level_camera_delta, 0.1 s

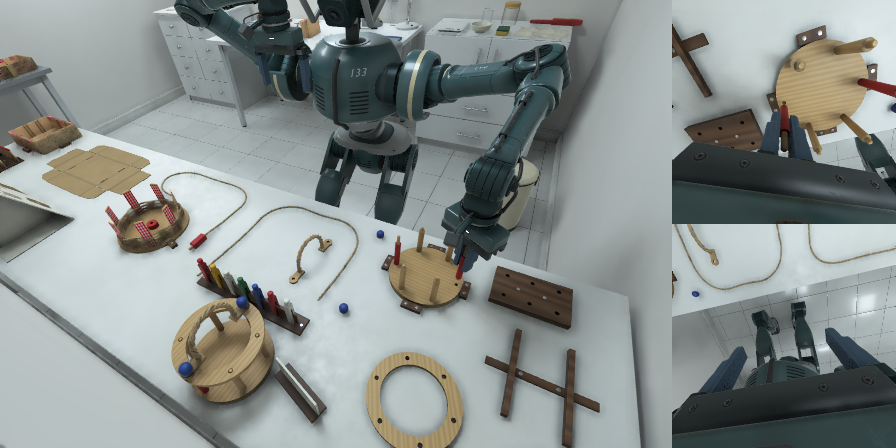R -148 303 840, 0 100 0, -88 0 47, 110. L 222 536 427, 0 100 0, -53 0 85, 12. Base. Camera 1407, -5 69 72, 100 7 0

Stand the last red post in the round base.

R500500500 L501508501500500500488 B500500500
